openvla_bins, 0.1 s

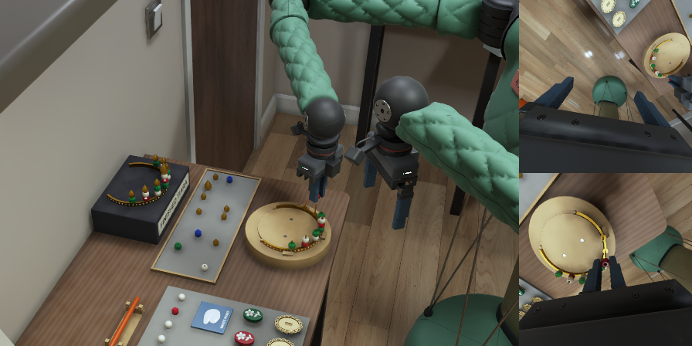R 132 48 1638, -2 78 62, 65 -46 61, 15. L 224 50 1289, -3 79 62, -31 -59 74, 110. Base. Camera 1948, 3 -79 -62

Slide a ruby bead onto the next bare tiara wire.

128 131 130 128 128 128 22 128 128 128 128 128 128 255 128 128 128
